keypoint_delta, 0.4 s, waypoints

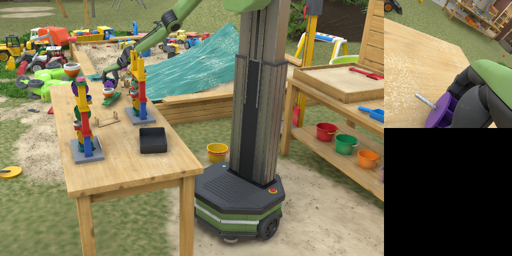R -450 728 2156, -13 99 3, -96 -13 26, 37, tips 16 17 124, 21 71 125, 4 68 124, -12 79 122. Base. Camera 776, 1 42 91, 100 -1 0

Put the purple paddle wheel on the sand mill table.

R500516500486497504514501497t500517497i500491498m500497499r499496499 B500500500
